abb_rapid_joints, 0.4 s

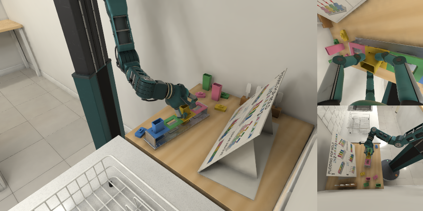R joints 51 19 79 69 -93 116, 455 -189 1000, 26 46 -85, -83 -35 -44, 30, tips 0 -22 151, 19 11 151, -23 13 152. Torso joints 838. Base. Camera 599 -906 1549, -28 76 -59, 95 32 -5
MoveAbsJ [51.2,19.3,79.1,68.6,-92.7,116.1], vmax, fine, tool0;
g_MoveTo 30.4;
Set_thumb [0.0,-22.3,150.8];
Set_index [19.2,11.1,150.6];
Set_middle [-22.6,13.0,152.2];
Set_torso [837.9];
Set_base [0.0,0.0,0.0];

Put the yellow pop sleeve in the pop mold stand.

MoveAbsJ [51.2,19.3,78.7,68.5,-92.4,115.6], vmax, fine, tool0;
g_MoveTo 16.3;
Set_thumb [0.0,-24.3,150.7];
Set_index [20.2,12.1,150.6];
Set_middle [-19.6,11.0,150.1];
Set_base [-0.1,0.0,0.0];
